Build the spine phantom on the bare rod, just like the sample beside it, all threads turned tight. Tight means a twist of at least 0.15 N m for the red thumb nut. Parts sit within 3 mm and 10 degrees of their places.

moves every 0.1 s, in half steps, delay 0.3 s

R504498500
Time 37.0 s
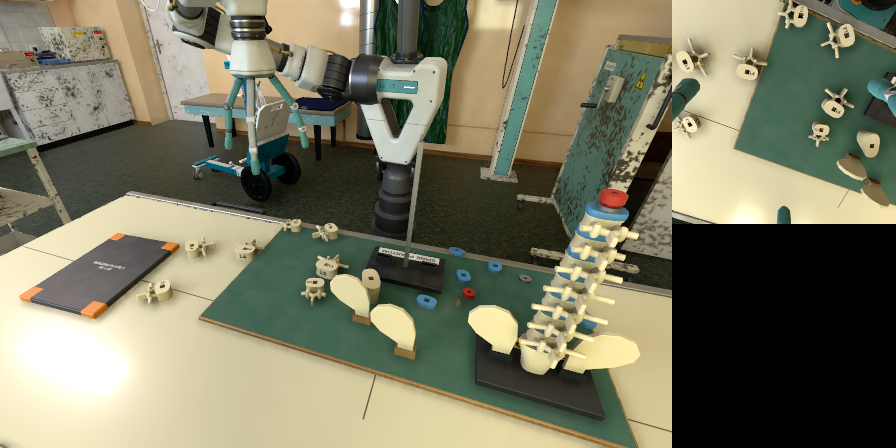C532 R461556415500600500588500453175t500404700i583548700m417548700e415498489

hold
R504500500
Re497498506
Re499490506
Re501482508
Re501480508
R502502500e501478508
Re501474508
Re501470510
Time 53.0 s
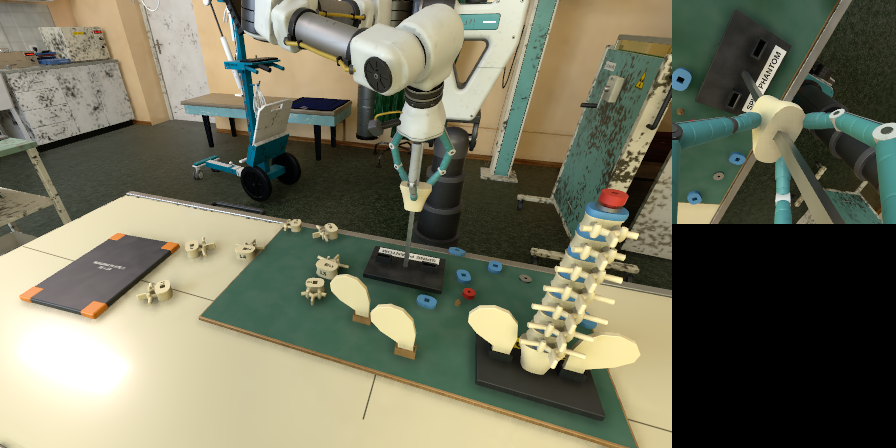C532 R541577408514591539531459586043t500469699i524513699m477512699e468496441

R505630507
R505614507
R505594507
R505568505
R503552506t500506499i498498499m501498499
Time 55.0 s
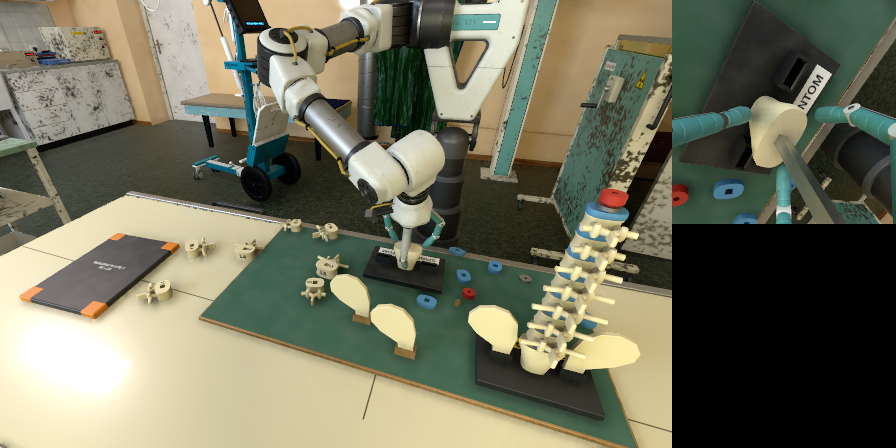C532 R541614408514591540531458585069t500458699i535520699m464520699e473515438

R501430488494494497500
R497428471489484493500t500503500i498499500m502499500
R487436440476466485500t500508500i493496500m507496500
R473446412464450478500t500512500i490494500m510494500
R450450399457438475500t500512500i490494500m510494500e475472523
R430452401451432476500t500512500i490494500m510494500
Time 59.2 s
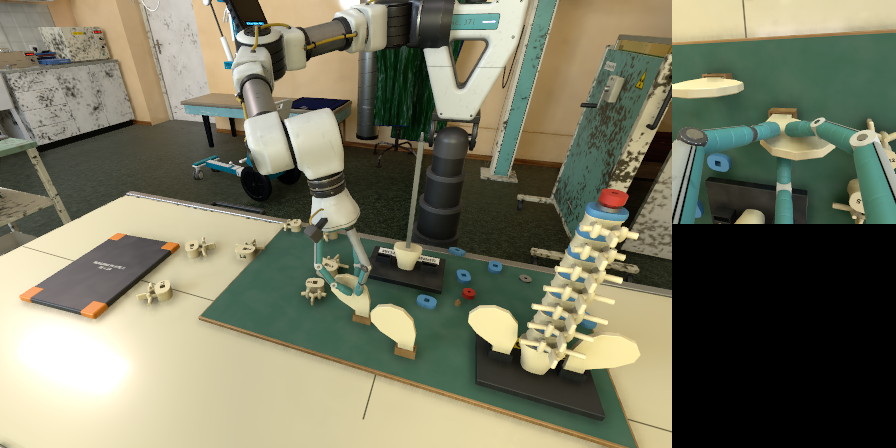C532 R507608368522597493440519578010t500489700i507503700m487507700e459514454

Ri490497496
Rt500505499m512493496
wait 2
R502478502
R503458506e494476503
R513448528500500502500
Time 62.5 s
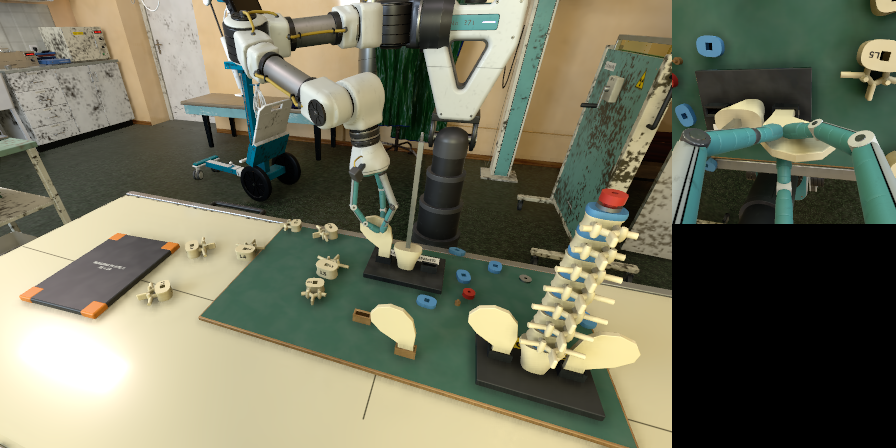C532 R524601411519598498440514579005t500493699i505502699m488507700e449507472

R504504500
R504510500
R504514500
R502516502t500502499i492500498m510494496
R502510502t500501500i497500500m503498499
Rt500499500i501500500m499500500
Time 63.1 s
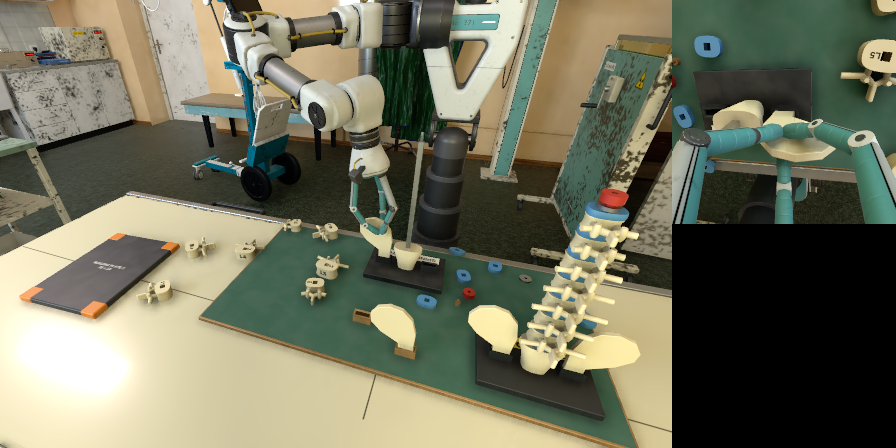C532 R524603411519598498440514579005t500493699i505502699m488507700e449507472

Rt500499500i501501500m499501500
Rt500498500i502501500m499501500
Rt500497500i502502500m498501500
Rt500494500i506504500m496502500
Rt500493501i509506500m495502500
Rt500494501m498501500
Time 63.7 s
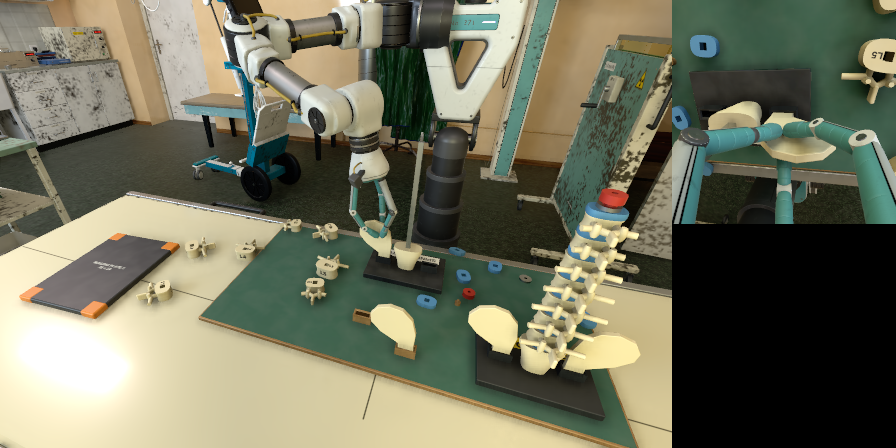C532 R524604411519598498440514579009t500491699i507502699m486509700e449508472

Rm501499499
Rt500498500i501502500
Ri500501500
hold
hold
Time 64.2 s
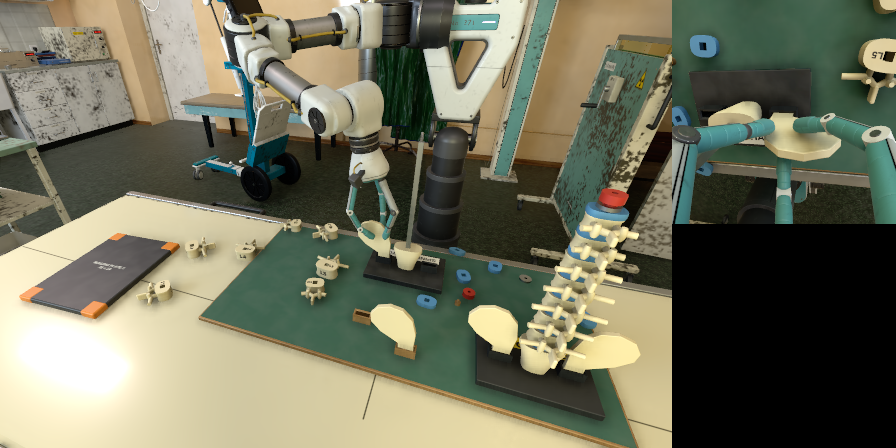C532 R524604411519598498440514579024t500482700i516509700m483509699e449508472

R504474500
R502450498
R504432486e496468503
R504432468498498500500
R505450426
R506470384496496500500t500497500i503502500m498501500
R508486354
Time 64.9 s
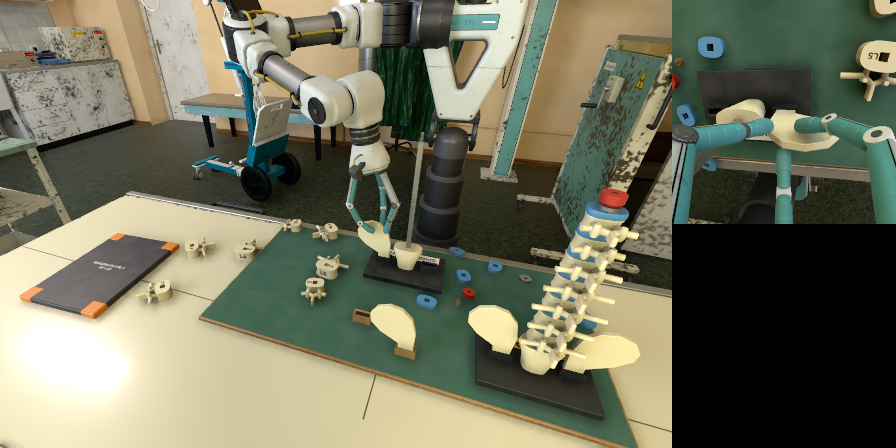C532 R524597410520598498440514579024t500482700i516509700m483509699e449504472

R508494340494496497500
R508496338494496497500e560512403
R506500338492496497500e564510407
R506502339492496499500e572514408
R503504345492496499500
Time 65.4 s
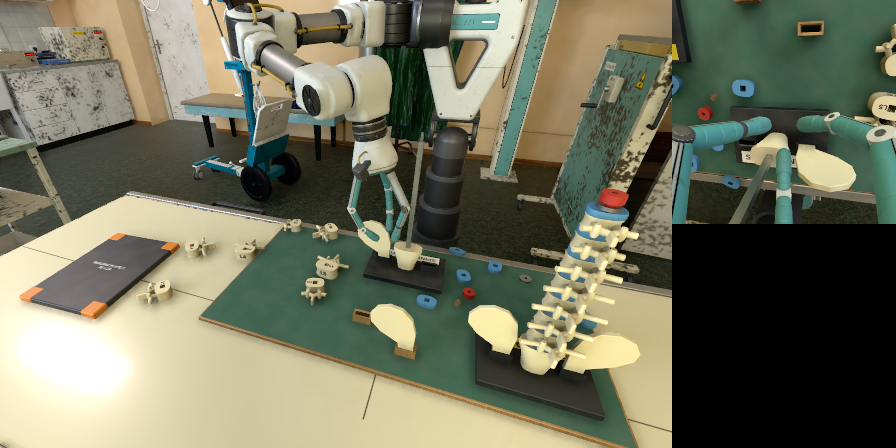C532 R525592385521598496438516577030t500479700i519511700m482510699e458505455

R504504370
R502504400494498499500
R503502440
R501500472
hold
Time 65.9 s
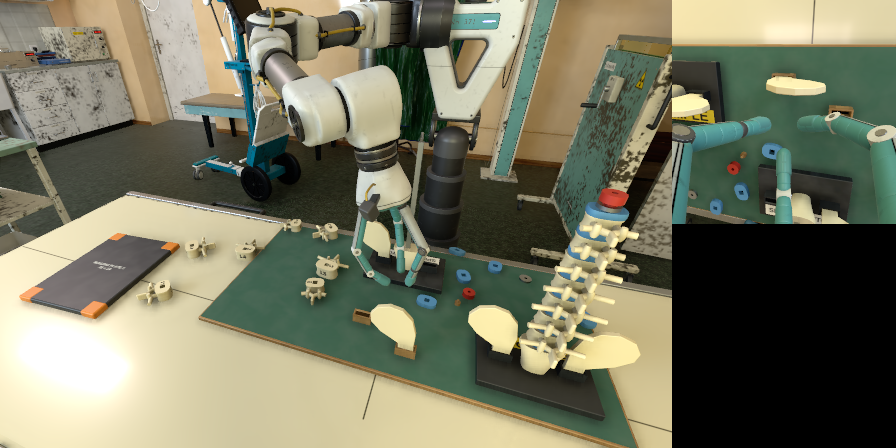C532 R525593354522597494436519575030t500479700i519511700m482510699e473508437

hold
hold
hold
R500518500502506502500
R498538498504510502500
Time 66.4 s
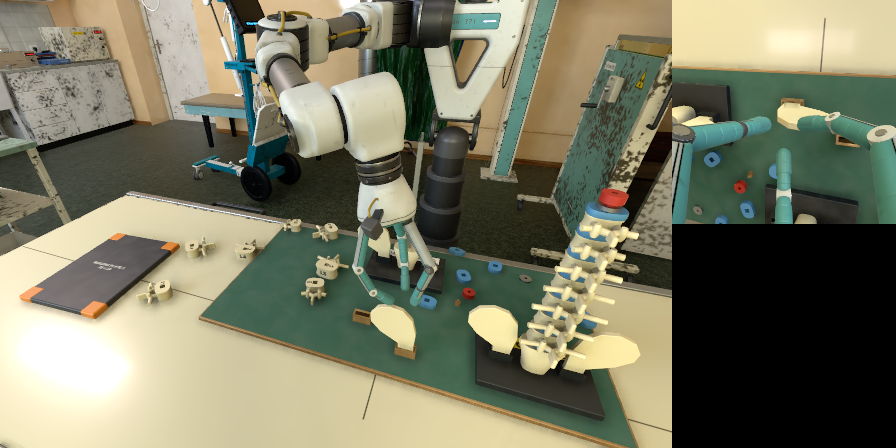C532 R525594348523597492436521574030t500479700i519511700m482510699e474509435

R500556498504510502500
R502560498
R504558502
R504550502
R504534502
hold
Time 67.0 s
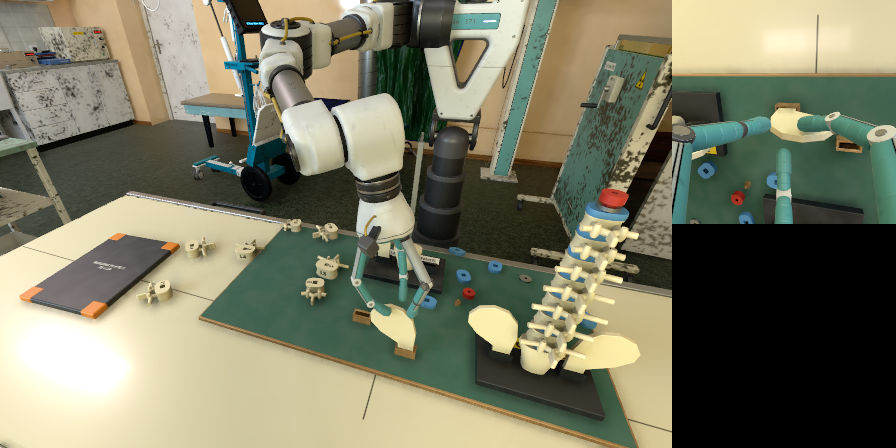C532 R525602348521597493439519577030t500479700i519511700m482510699e477513434

hold
Rt500503500i497498500m502499500
Rt500505500i496497500m504498500
R502498500t500505500i496497500
Rt500505500i495498500m504498500
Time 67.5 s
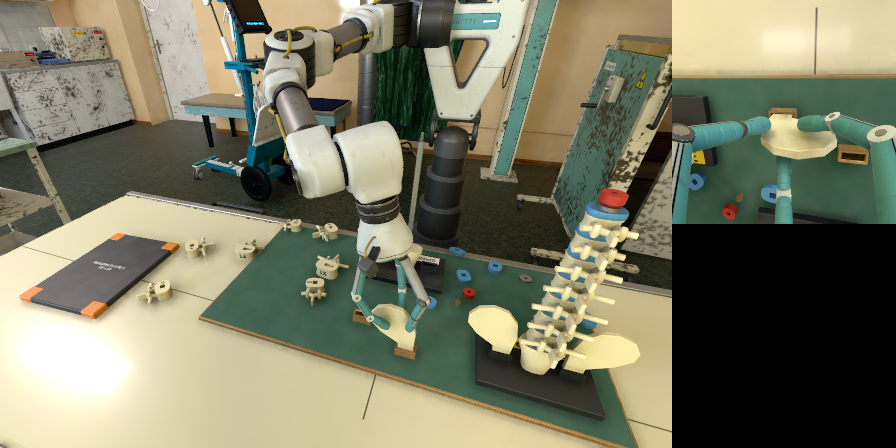C532 R525608348521597493439519577030t500479700i519511700m482510699e478516434

Rt500505500i495498500m504498500
Rt500505500i495498500m504498500
Rt500505500i496497500m504498500
Rt500505500i495497500m500501500
Rt500501500i495497500m499500500
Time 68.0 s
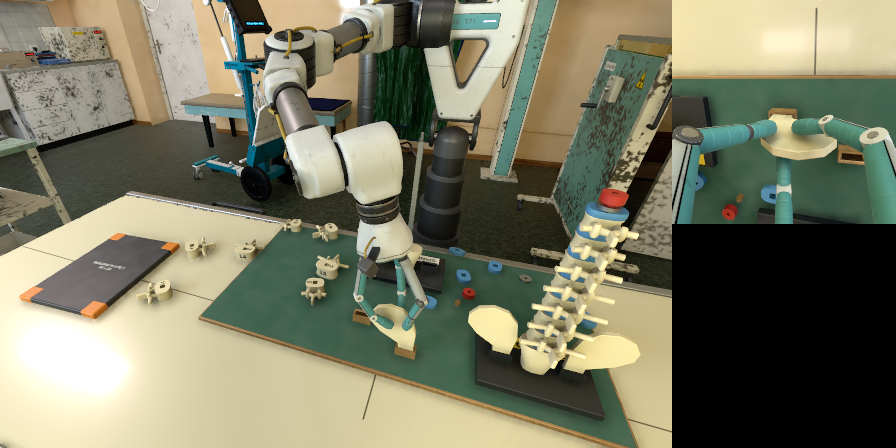C532 R525608348521597493440519577015t500487700i512507700m487507699e478516434

Rt500499500i495497500
Ri494497500m501499500
Rt500505499i495498498m506497498
Rt500510497i491496495m511494496
Rt500510496i490496494m512494495
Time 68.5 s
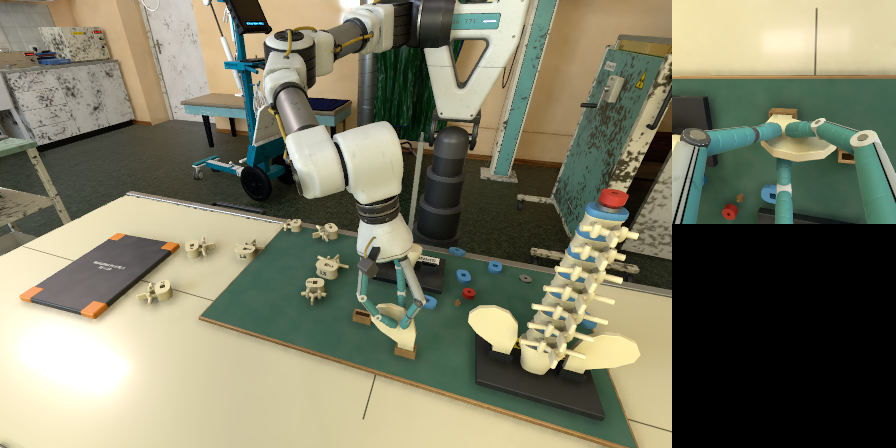C532 R525608348521597493440519577010t500490700i507503700m486507700e478516434

Rt500508497i490495495m512493495
Rm512493496
Ri491495496m511493496
hold
hold
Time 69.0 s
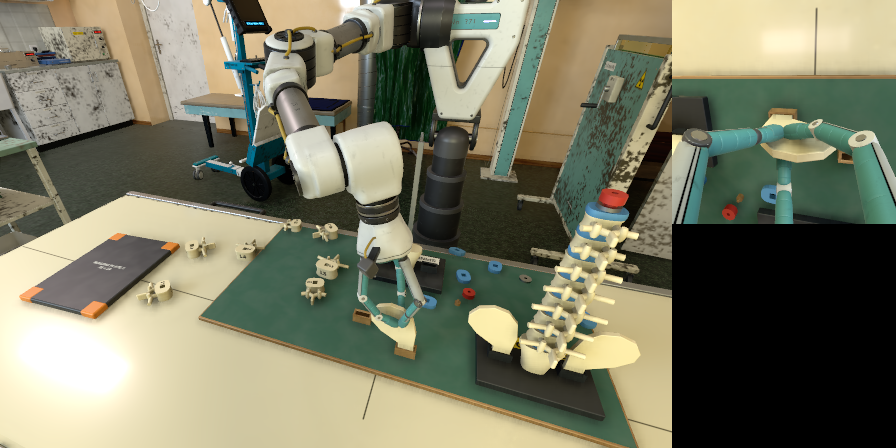C532 R525608348521597493440519577004t500494698i505502699m487507699e478516434

R502474502
R503454504500496502500
R512448516495478505500
R526458531493454509500
R544468550491432511500
R559470564490418513500
